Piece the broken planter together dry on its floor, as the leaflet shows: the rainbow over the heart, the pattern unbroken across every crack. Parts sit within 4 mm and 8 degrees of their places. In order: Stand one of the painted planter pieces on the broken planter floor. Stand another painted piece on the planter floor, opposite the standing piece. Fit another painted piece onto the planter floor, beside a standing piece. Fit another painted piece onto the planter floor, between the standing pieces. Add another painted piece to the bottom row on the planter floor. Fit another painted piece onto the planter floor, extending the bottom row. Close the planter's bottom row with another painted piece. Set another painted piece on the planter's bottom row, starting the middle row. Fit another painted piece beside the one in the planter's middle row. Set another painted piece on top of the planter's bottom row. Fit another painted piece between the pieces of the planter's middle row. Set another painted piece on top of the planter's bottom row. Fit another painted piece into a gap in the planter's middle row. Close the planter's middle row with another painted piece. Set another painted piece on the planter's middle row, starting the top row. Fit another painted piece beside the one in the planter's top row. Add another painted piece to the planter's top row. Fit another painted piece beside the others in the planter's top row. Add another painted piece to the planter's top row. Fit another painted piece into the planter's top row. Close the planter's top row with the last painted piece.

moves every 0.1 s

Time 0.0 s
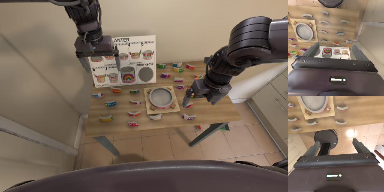C557 R559611315500600500600500508110e612509271 L463589341500600500400500492110e416507282

R499499499 L499499499
R499496499 L499497499
R500489499e498490502 L500490498e502492502
R500482498e499482503 L500482498e501483502
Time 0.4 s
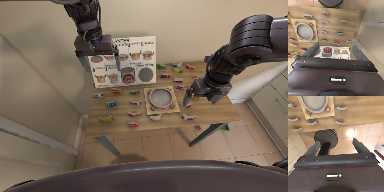C557 R559610315500600500600500508110e612510271 L463588340500600500400500492110e416508282

R499479498e498478503 L499478498e501479502
R499481498e498479504 L499481498e502481502
R499486499e498485504 L499487499e502486502
L499495499
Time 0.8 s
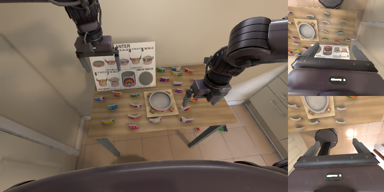C557 R559611315500600500600500508110e612509272 L463589341500600500400500491110e416507283

hold
R500499499
hold
hold
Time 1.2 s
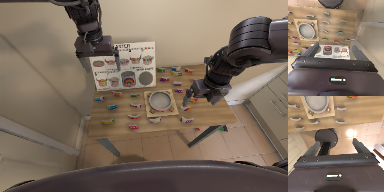C557 R559611314500600500600500508110e612509271 L463589340500600500400500492110e416507282

B501499500
B506496501
B515491502
B525484503
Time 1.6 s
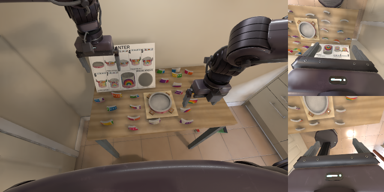C556 R560610316500600500600500508110e612509272 L463588341500600500400500492110e417507283

B533479503
B538476504
B541474505
B543472505
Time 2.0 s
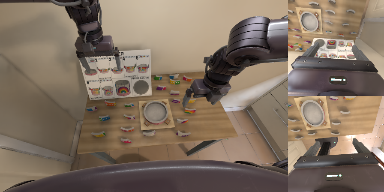C557 R559611315500600500600500508110e610509269 L463589341500600500400500492110e415507280

B542473505
R499498497 B539475505
B534479504
B527483503
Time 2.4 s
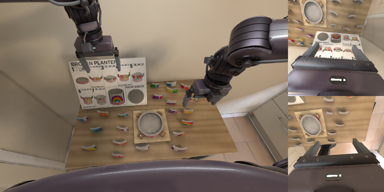C557 R559611314500600500600500508110e611509268 L463589340500600500400500492110e415507280

B519488502
B509494501
hold
hold
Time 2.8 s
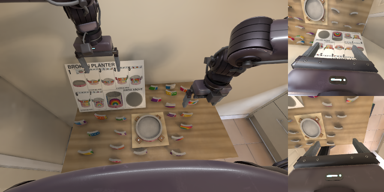C557 R559611313500600500600500508110e612508270 L463589339500600500400500492110e415507280

hold
hold
hold
hold
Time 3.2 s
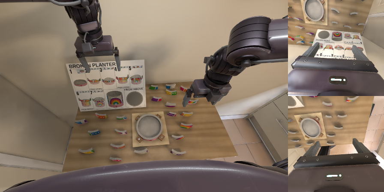C557 R559611315500600500600500508110e612509271 L463589341500600500400500492110e416507282

hold
hold
hold
R501501498501499500460 L499499498500501500460
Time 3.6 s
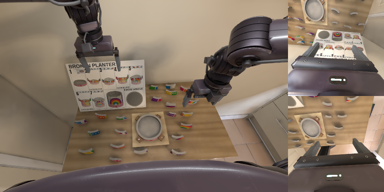C557 R559611315500600500600500509110e612509271 L463589340500600500400500492110e416507282

R511513498505493499460 L499501498500504500460
R520525497510487499460 L500502497501507500460
R520524496510487500500 L501505496501509500460
R517518496509490500500 L502508495501510500460
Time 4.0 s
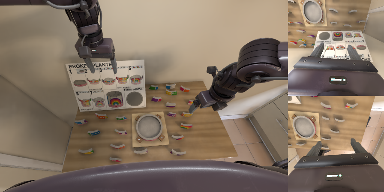C557 R567620314499599512597498525090e619515266 L463590339500600501400500503071e415507282

R514516496508491500460 L500511494501511500460
R513516497507491500460 L499512495501511499466
R513516497507492500461 L499511496501511499500
R513517497507492500500e515526476 L500511496501511500500
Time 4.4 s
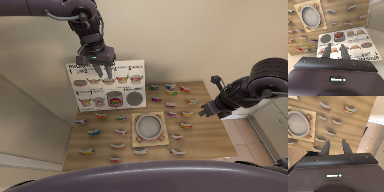C557 R572627313496598522593496536040e628528257 L464595338501600502402500518030e413509282

R512518497507489500500e507508479 L501514494501513500500
R510525499508482502500e501494484 L501530492502521500500e497508505
R507532502509475503500e500495492 L501548490502529499500e496514508
R502531505507474502500 L501551490502530498500e496519510
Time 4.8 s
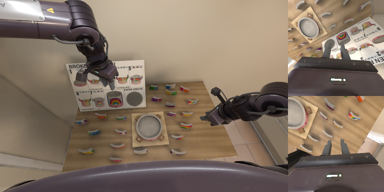C557 R577640315485594532578492562030e630529250 L465612335502600504415500553030e412512285

R493521507502480501500 L501537492502522499500e494520509
R485513508498485499500 L501526494501516499500e494519508
R483509508497488498500 L501522495501514499500e496515507
R484508507497489498500 L500522494501513499500e497515507
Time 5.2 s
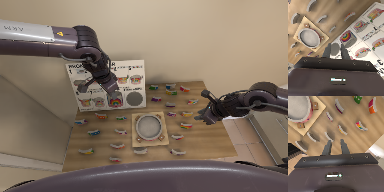C557 R571646318479594526563493577030e633547251 L465623333505600505430500571030e409520287

R484507507497489497500e493587502 L500521493501513499500e495518506
R482508507496489497500e485573512 L501522494501513499500e497518506
R477511511496486497500 L501527494501516499500
R472517515495482495500 L501537493501521498500
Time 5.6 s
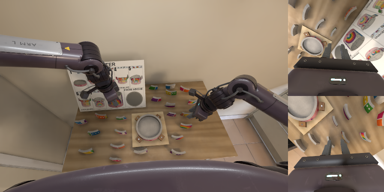C557 R562651324478596515544495590030e627578256 L466636331507600504451500587030e408527290

R467520518495479494500e463542549 L501543491501524498500e499529509
R465521518495479494500e467517554 L501546491501525498500e497537509
R471524515496482494500e471504547 L502549491501524498500e498542508
R479524512498486495500e476501535 L501550491501521498500e501542507
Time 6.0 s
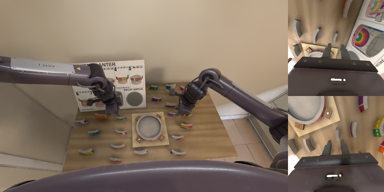C557 R550660330484599503518500598030e614589276 L467655327511599502482500598030e408542293

R489517506499492497500e486499520 L501536492500513499500e503529505
R497508501e495498509 L501519496
L501506498501501500500
R501500498 L500501498
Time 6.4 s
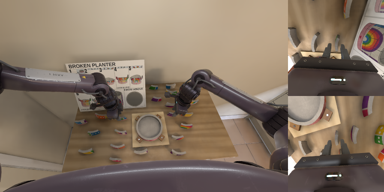C557 R547665332486599501510500599030e610588282 L468666325512599501494500600030e408550295

hold
L499500500
R499499500
hold
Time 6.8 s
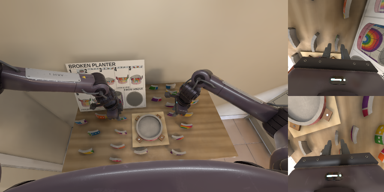C557 R547665332486599501511500599030e610588281 L468666326512599501494500600030e408550295

hold
hold
R500499498 L500498498
R500498497 L499498498
L499499498
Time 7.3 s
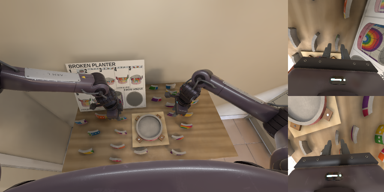C557 R547665332486599501511500599030e610588281 L467665325512599501494500600030e408550295

R499499499
hold
hold
L501504500
L502509501
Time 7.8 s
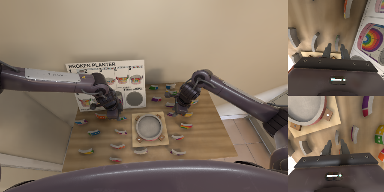C557 R547665332486599501511500599030e610588281 L468666325512599501494500600030e408551295

L502513501e505514503
L502515501500500500470e503519501
L502514499
L501510499
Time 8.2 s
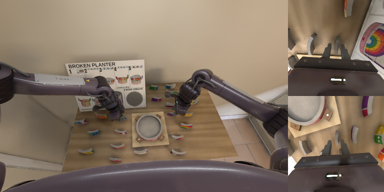C557 R547665332486599501511500599030e610588281 L469672326512599500494500600030e410557295

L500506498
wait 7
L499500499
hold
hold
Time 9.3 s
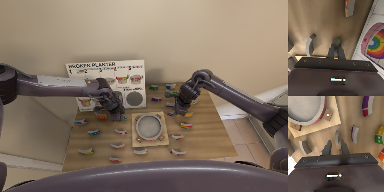C557 R547665332486599501511500599030e610588282 L469674326512599501494500600010e410558296

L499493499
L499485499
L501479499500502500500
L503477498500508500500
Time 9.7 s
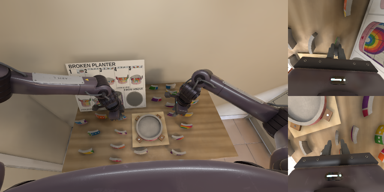C557 R547665332486599501511500599030e610588281 L469669326512599500495500600011e409555295

L508483496501521501500
L514492494501535502500e523486512
L517497493501546503500
L519498493501551503500
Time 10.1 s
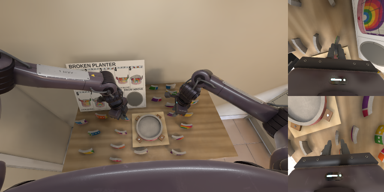C557 R547665332486599501511500599030e610588282 L474664324509600497535499594010e417549299

L520499492502553503500e532495512
L520499493503554502500e529497509
L520500493504554501500e528495507
L519499493504553501500e526496506
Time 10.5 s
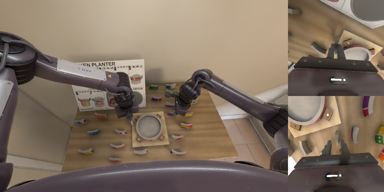C557 R547664332486599501511500599030e610588281 L483663321501600496596500529010e429545303

L517498494503547500500e521496504
L514500494502539500500
L509500496502525499500
L505498499501512499500
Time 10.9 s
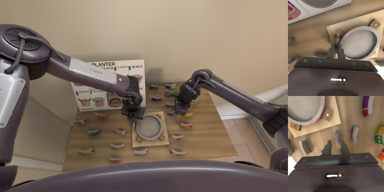C557 R547665332486599501511500599030e610588282 L490664319500600500596500472010e437543304

hold
hold
hold
hold
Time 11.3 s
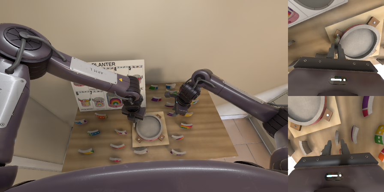C557 R547665332486599501511500599030e610588282 L490664319500600500595500468010e437543304

L499498498503500499500
L499496498507500498500e489503499
L498493498509500496500e479506497
L498492497510500496500e479508497
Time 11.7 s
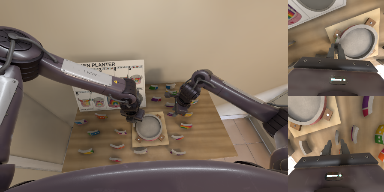C557 R547665332486599501511500599030e610588282 L490662319504599510595499468010e432544304

L501494497508500497500e487507498
L504497497e497508500
L505500497
L506501498
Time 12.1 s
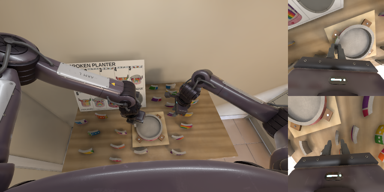C557 R547665332486599501511500599030e610588282 L492661318506599515595499468010e429547303

L505502497
R499500499 L504502497
R499503499 L502502498
R499508500e498499503 L500502498
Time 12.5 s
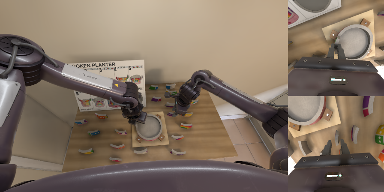C557 R547667332486599501511500599030e610588282 L494662318506599515595500468010e431548304

R498514501e498497505 L500503498
R498516501501500500470 L500504498501500500520
R497514500
R498510499 L499504498500499499500
